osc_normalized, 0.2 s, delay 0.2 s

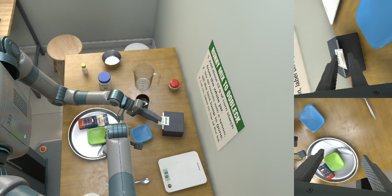R 455 -114 245, -6 18 -98, -62 -77 -11, 92. L 695 47 80, 81 -42 -42, -38 19 -91, 24. Base. Camera 470 -450 1237, 14 48 -87, 98 -19 6

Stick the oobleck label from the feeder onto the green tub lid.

[0.000, 0.000, 0.000, 0.000, 0.000, 0.000, -0.44, -0.001, 0.002, 0.000, 0.000, 0.000, 0.000, 0.62, 0.000, 0.000, 0.000]
